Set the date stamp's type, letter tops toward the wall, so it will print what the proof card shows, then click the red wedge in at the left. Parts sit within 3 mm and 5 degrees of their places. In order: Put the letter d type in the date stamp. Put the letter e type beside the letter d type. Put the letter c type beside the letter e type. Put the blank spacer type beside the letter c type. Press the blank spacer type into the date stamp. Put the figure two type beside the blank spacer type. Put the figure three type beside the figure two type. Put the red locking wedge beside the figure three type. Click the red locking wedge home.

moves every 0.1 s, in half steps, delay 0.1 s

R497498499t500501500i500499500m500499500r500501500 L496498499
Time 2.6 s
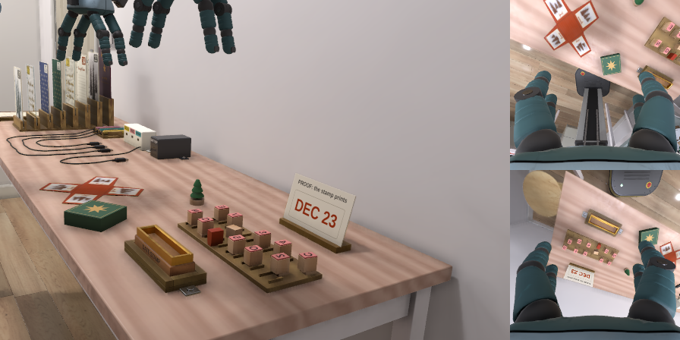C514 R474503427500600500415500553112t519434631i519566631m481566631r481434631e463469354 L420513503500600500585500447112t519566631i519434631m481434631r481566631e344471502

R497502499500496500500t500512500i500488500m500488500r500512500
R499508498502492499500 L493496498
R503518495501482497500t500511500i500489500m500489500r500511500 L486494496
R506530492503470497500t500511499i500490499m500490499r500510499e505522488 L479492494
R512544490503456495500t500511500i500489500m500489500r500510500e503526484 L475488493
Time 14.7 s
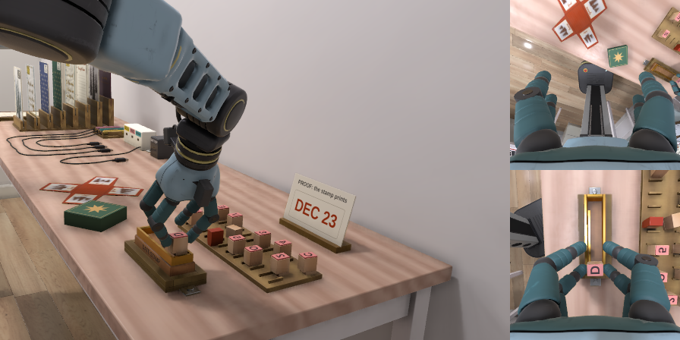C514 R473571428475590536583501556020t519482631i519518631m481519631r481481631e462495341 L409508500500600500585500447112t519566631i519434631m481434631r481566631e334469506

R499508496
hold
hold
hold
Rt500494500i500506500m500502499r500498499
Rm500503499r500497499
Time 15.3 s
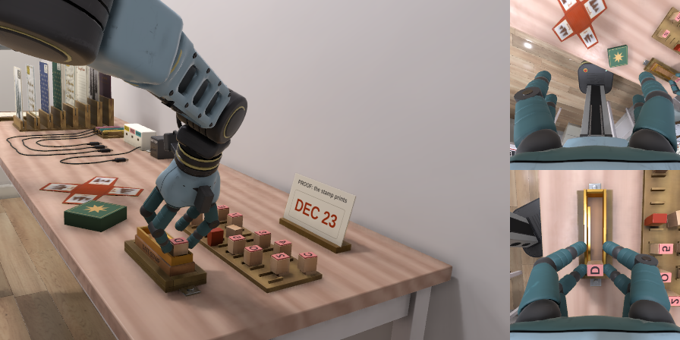C514 R473573428475590536583500556020t519482631i519518631m481519631r481482631e462495341 L409508500500600500585500447112t519566631i519434631m481434631r481566631e334469506

Rm500503499r500496499
Rm500503500r500496500
Rm500503501r500497501
R498492501
R498484501
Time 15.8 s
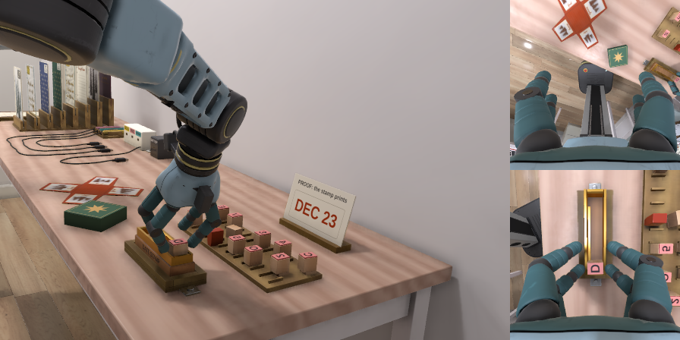C514 R473573428475590536583500556032t519476631i519524631m481523631r481477631e462495341 L409508500500600500585500447112t519566631i519434631m481434631r481566631e334469506

R497474503
R499468511
R504468532
R509474560
R515486594
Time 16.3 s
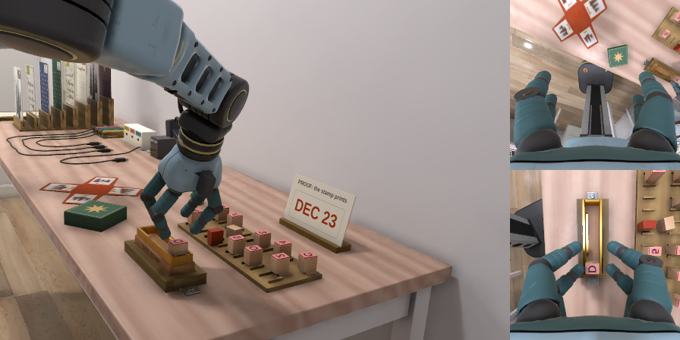C514 R474568431476590536583500556032t519476631i519524631m481524631r481476631e462495341 L409508500500600500585500447112t519566631i519434631m481434631r481566631e334469506

R522494623
R528504648
R528510663e565546645
R528518669e550542658
R528522667e533538664
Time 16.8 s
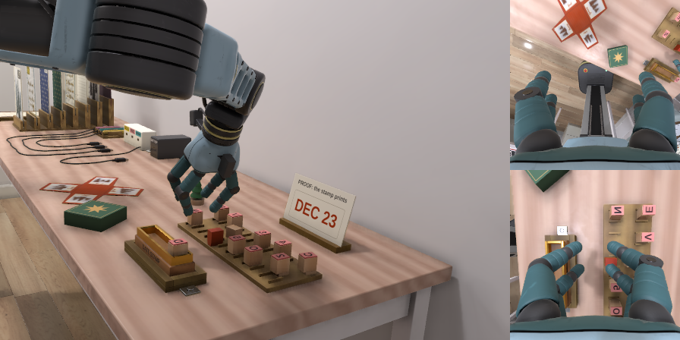C514 R480568458474590535583502556032t519476631i519524631m481524631r481476631e475504362 L409508500499600500585500447112t519566631i519434631m481434631r481566631e334469506

R527524651
R523526631503500497500
R516520598
R511516568
R505508536
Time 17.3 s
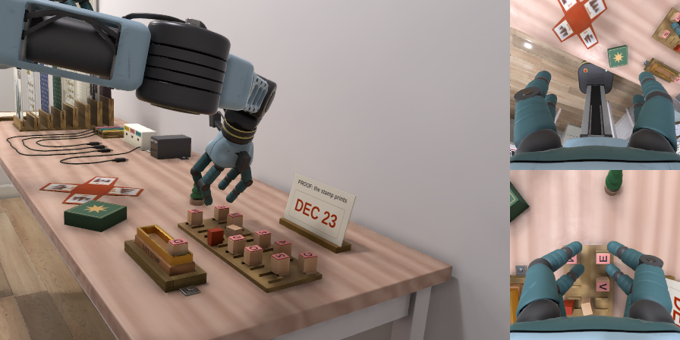C514 R485573487474590536583501556032t519476631i519524631m481524631r481476631e479511392 L409508501500600500585500447112t519566631i519434631m481434631r481566631e334468506

hold
hold
hold
hold
R497508499
R497516499
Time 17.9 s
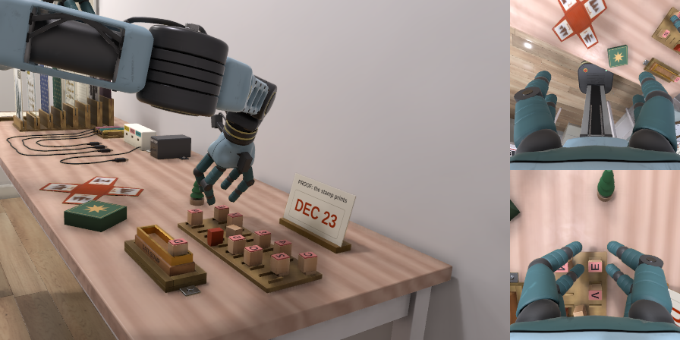C514 R486574490475590536583500556032t519476631i519524631m481524631r481476631e478512397 L409508500500600500585500447112t519566631i519434631m481434631r481566631e334468506

R496522499
R496524499
R496520499
R497514499t500504500i500495500m500495500r500505500
R498506501499500498500
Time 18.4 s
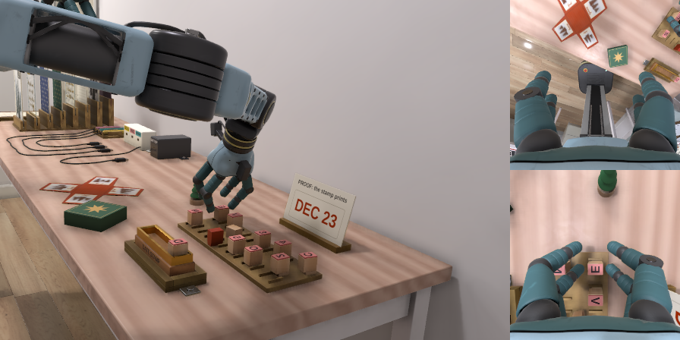C514 R485578490475590536583500556032t519476631i519524631m481524631r481476631e478513397 L409508500500600500585500447112t519566631i519434631m481434631r481566631e334468506

R498502501t500504500i500495500m500495500r500505500
Ri500496499m500495499r500505499
Rt500509497i500486495m500486495r500514495
Rt500514495i500479491m500478490r500522491
R497496499i500483492m500479491r500520491
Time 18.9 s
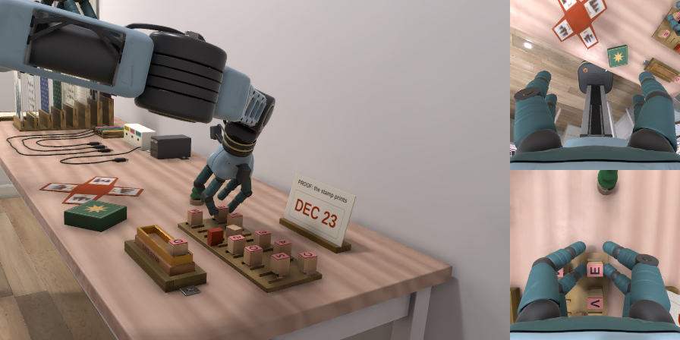C514 R485579490476590536583500556012t519484629i519513629m481518631r481482631e478514398 L409508500500600500585500447112t519566631i519434631m481434631r481566631e334468506

R497490499t500494503i500509504m500501501r500499501
R497480497t500491504
R494464487m500501501
R490452474
R484442448
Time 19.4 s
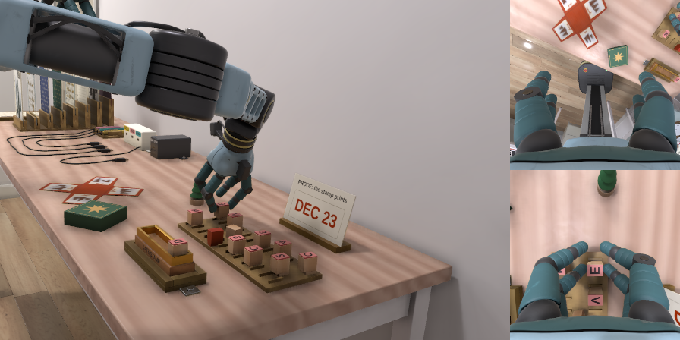C514 R485577490476590536583500556016t519483631i519515631m481519632r481480632e478513397 L409508500499600500585500447112t519566631i519434631m481434631r481566631e334468506

R478440425
R470446398i500501500m500499499r500502499
R465458377
R461474361m500498499
R458488354499500503500
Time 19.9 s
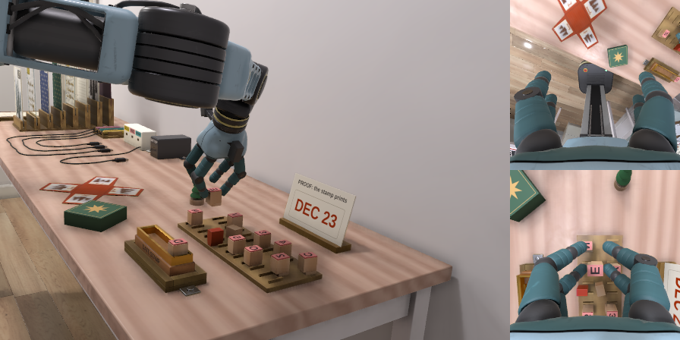C514 R481566474477590537583499556019t519482631i519518631m481520631r481481631e479507379 L409508500499600500585500447112t519566631i519434631m481434631r481566631e334468506

R456496354
R457498358
R462498374m500497499
R468500391r500502499e443468411
R474500418e453478437
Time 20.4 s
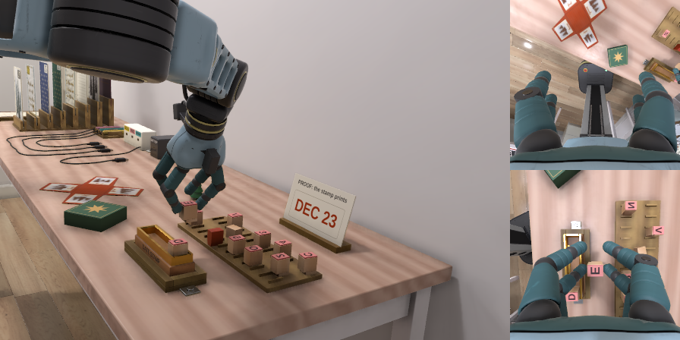C514 R473564445477590537583499555020t519482631i519518631m481519631r481481631e470499351 L409508500499600500585500447112t519566631i519434631m481434631r481566631e334468506

R482500443e465490456
hold
R494500487r500503500
R496500495m500497500
hold
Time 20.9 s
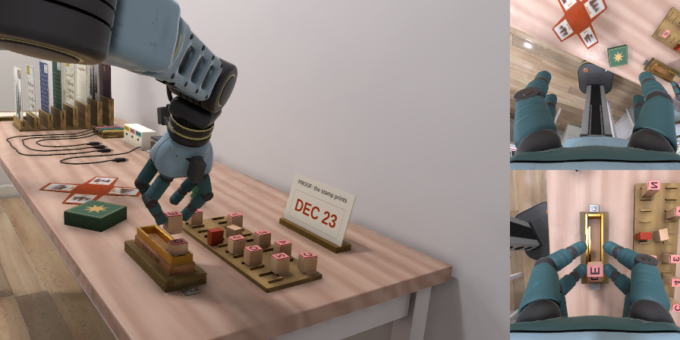C514 R470564433476590537583500556020t519482631i519518631m481519631r481481631e463496342 L409508500499600500585500447112t519566631i519434631m481434631r481566631e334469506

hold
hold
R498504501
R498510501
R497520499m500496499
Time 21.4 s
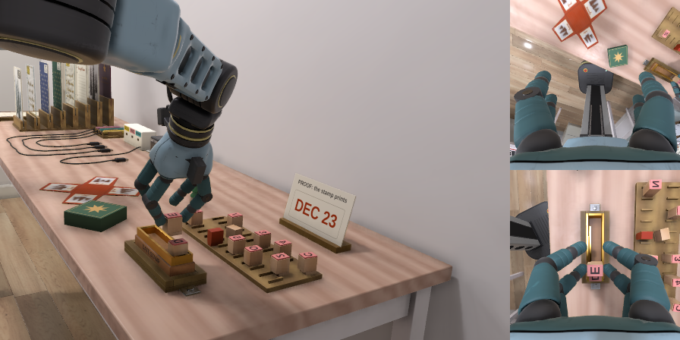C514 R470565433476590536583500556020t519482631i519518631m481519632r481481631e463496341 L409508500500600500585500447112t519566631i519434631m481434631r481566631e334469506

R499526496
R499528496
R501528496r500504499
R501524496
R501518496m500497498
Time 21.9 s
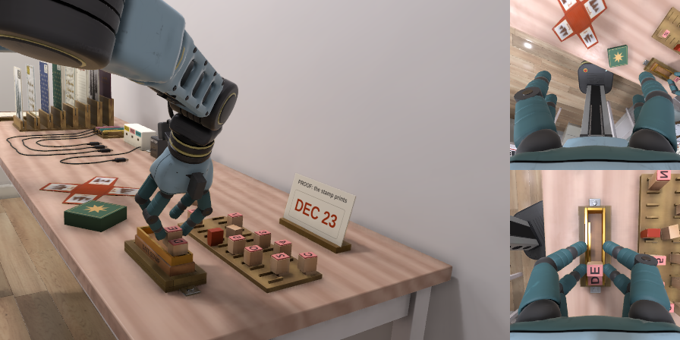C514 R471570432476590536583500556020t519482631i519518631m481518632r481481632e464496343 L409508500500600500585500447112t519566631i519434631m481434631r481566631e334469506

R499512496
R497508499r500504498
R497504499
Rm500496499
hold
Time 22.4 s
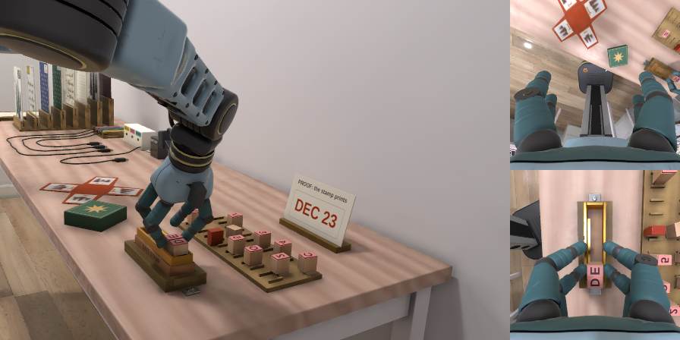C514 R471573432476590536583500556020t519482631i519518631m481519631r481482631e464496343 L409508500500600500585500447112t519566631i519434631m481434631r481566631e334469506

hold
Rt500496500i500504500m500501499r500499499
Rm500502500
Rr500498500
Rt500498500m500502500r500498500
R498496501t500499500r500498501
R498488501m500502501r500498501
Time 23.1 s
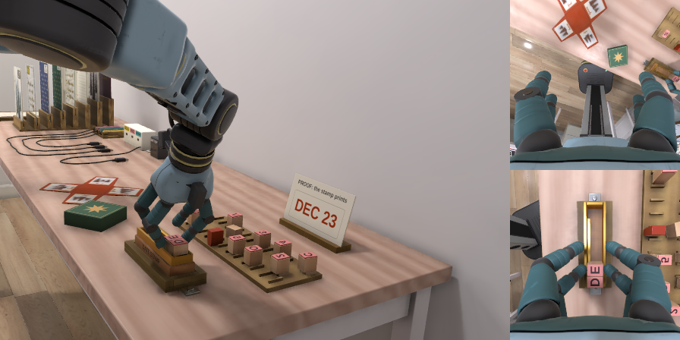C514 R471573432476590536583500556027t519478631i519522631m481520631r481480630e464496343 L409508500499600500585500447112t519566631i519434631m481434631r481566631e334469506

R500480500
R502470499
R521468500
R549470503500504500500
R587480508500506500500
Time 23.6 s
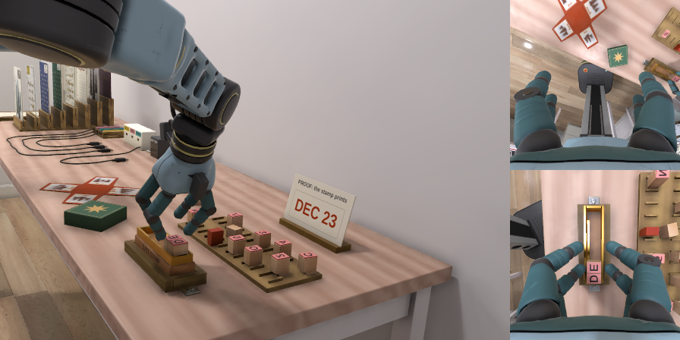C514 R473568432476590536583500556028t519478631i519522631m481522631r481478631e464496343 L409508500500600500585500447112t519566631i519434631m481434631r481566631e334469506

R621492512500510500500
R645506515500512500500
R662516516499514498500
R662524514499514498500
R651528513501512497500
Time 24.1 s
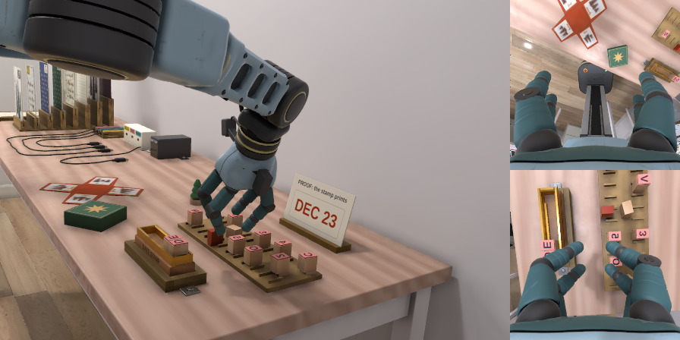C514 R497568434477590538587501550028t519478631i519522631m481522631r481478631e470499351 L409508500500600500585500447112t519566631i519434631m481434631r481566631e334469506

R625528511501510497500
R593524508501508496500
R558516505499506496500
hold
hold
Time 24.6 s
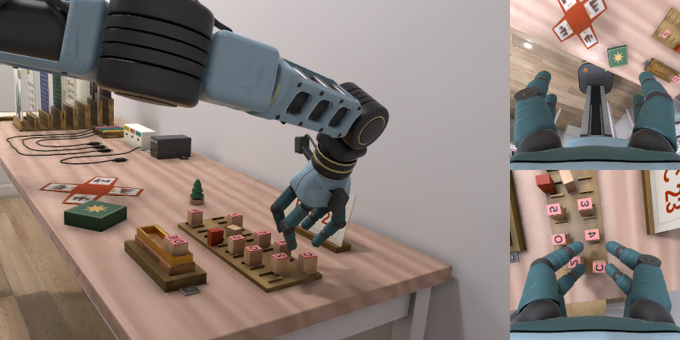C514 R522573437479590540590501544028t519478631i519522631m481522631r481478631e477506366 L409508500500600500585500447112t519566631i519434631m481434631r481566631e334468506

hold
hold
R497506499499502498500
R499514498
R499522498
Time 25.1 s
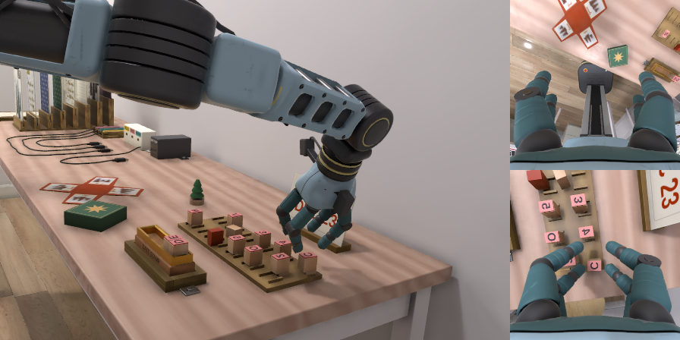C514 R524574437481590539590500544028t519478631i519522631m481522631r481478631e477506367 L409508500500600500585500447112t519566631i519434631m481434631r481566631e334468506

R497524499
R497522499e500500508
R497516499t500504500i500496500m500496500r500504500
R496508499t500506498i500490497m500489497r500510497
Rt500503500i500497500m500496500r500503500
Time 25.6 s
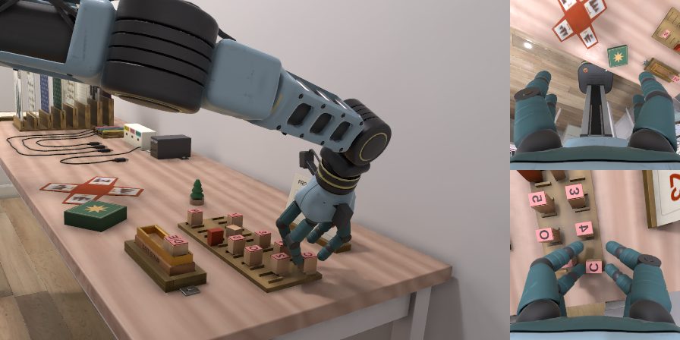C514 R524579437481590539590500543027t519478631i519522631m481522631r481478631e477507368 L409508500500600500585500447112t519566631i519434631m481434631r481566631e334468506

R496498499t500507498i500489496m500488496r500511496
Rt500512495i500482492m500479491r500521491
Rt500499501i500503501m500499500r500500501
R497496499m500501500
R496490499
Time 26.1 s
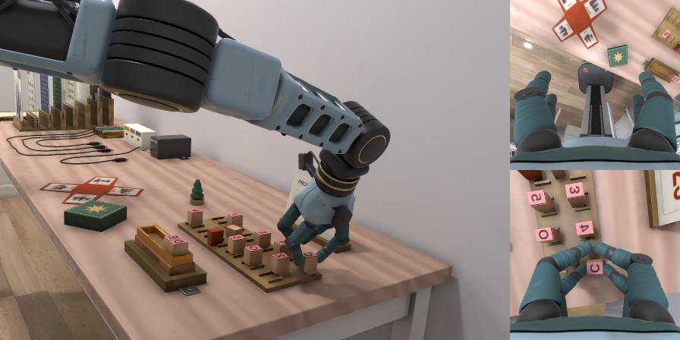C514 R524579437481590539590500543001t519489628i519506626m481517631r481482631e477507368 L409508500500600500585500447112t519566631i519434631m481434631r481566631e334468506

R494480500r500501500
R483464499
R466448498500498500500m500499500r500502499
R432436498500496500500
R403430497500492500500r500502499
